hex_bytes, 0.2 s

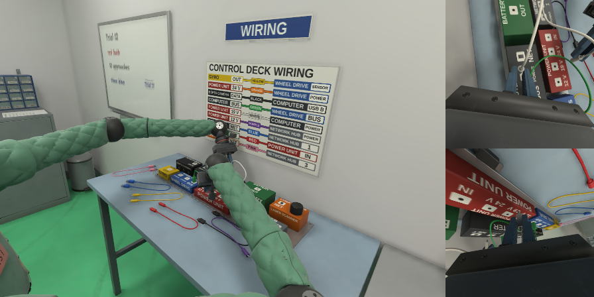R -44 500 873, -18 78 60, -96 -1 -28, 12. L 53 472 1024, 30 77 -57, -89 0 -46, 12. Base. Camera 587, 1 34 94, 100 -4 0

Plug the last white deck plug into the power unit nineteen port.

8087F580B8137FA7EEFF87FB7FA805800800800FFF800800800
